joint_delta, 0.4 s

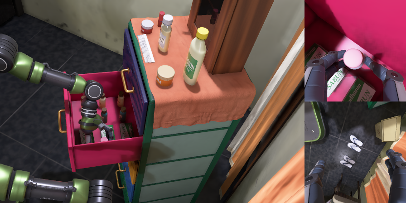R joints 0 39 36 0 -115 0, 600 -220 800, 0 0 -100, 100 0 0, 126, tips 0 -75 146, 12 74 147, -12 74 147. L joints 1 31 36 44 -81 17, 658 115 749, 44 -31 -84, -71 -70 -12, 34, tips 0 26 146, 12 -26 146, -12 -24 146. Torso joints 675. Camera 714 -589 1912, 10 63 -77, 99 -2 11

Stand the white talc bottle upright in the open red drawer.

R501500504500495499500 L500494517499492507485t500488497i500510498m500510497 T492
